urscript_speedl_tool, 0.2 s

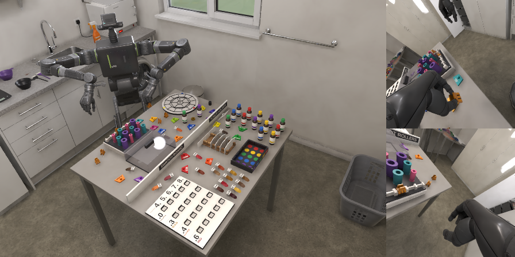R -743 1155 1631, 0 100 -1, -25 -1 -97, 12, tips 15 28 124, 15 66 126, 6 44 74, -10 40 66, -21 39 60. L -387 1204 1776, 0 100 0, 64 0 77, 4, tips 15 -32 124, 16 -58 125, 7 -44 65, -9 -41 57, -21 -41 52. Base. Camera 1313, -4 63 77, 100 6 0

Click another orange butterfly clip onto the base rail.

speedl(in_tool([-0.005, 0.002, 0.002, 0.00, 0.00, 0.00]), a=5) # right
rq_move(223) # right
set_thumb([0.000, 0.000, 0.000]) # right
set_index([0.000, 0.000, 0.000]) # right
set_middle([0.000, 0.000, 0.000]) # right
set_ring([0.000, 0.000, 0.000]) # right
set_little([0.000, 0.000, 0.000]) # right
speedl(in_tool([-0.009, -0.231, -0.021, 0.00, 0.02, -0.11]), a=5) # left
rq_move(255) # left
set_thumb([0.000, 0.000, 0.000]) # left
set_index([0.000, 0.000, 0.000]) # left
set_middle([0.000, -0.005, -0.007]) # left
set_ring([-0.005, -0.004, -0.003]) # left
set_little([-0.001, -0.005, -0.003]) # left
set_base([0.000, 0.000, 0.00])
